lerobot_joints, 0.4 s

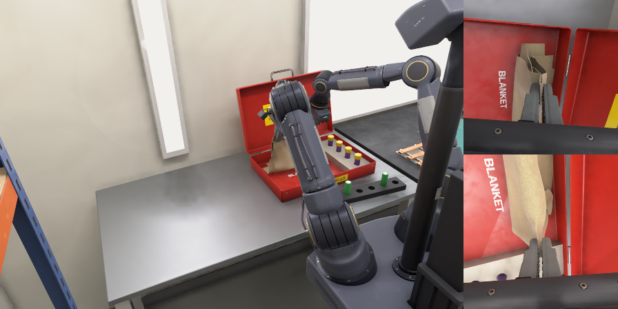R joints -18 38 8 75 -34 62 -54, 587 -70 170, 30 1 -95, 95 -1 30, 4. L joints -22 37 -1 76 -28 60 121, 586 85 170, 30 1 -95, 95 -1 30, 4. Torso joints 453. Base. Camera -521 659 826, 82 -28 -50, -36 -93 -8
{"right_j1.pos": -17.7, "right_j2.pos": 38.3, "right_j3.pos": 8.2, "right_j4.pos": 75.1, "right_j5.pos": -34.0, "right_j6.pos": 62.1, "right_j7.pos": -53.9, "right_grip.pos": 3, "left_j1.pos": -22.2, "left_j2.pos": 36.9, "left_j3.pos": -1.2, "left_j4.pos": 76.3, "left_j5.pos": -28.2, "left_j6.pos": 59.8, "left_j7.pos": 120.6, "left_grip.pos": 4, "t1.pos": 453.3, "forward.pos": 0.0, "left.pos": 0.0, "turn_left.pos": 0.0}

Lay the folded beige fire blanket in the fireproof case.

{"right_j1.pos": -18.7, "right_j2.pos": 34.3, "right_j3.pos": 6.0, "right_j4.pos": 93.1, "right_j5.pos": -37.4, "right_j6.pos": 50.0, "right_j7.pos": -45.3, "right_grip.pos": 1, "left_j1.pos": -23.3, "left_j2.pos": 33.0, "left_j3.pos": -2.2, "left_j4.pos": 94.5, "left_j5.pos": -32.8, "left_j6.pos": 47.6, "left_j7.pos": 129.4, "left_grip.pos": 1, "t1.pos": 453.3, "forward.pos": 0.0, "left.pos": -0.1, "turn_left.pos": 0.0}
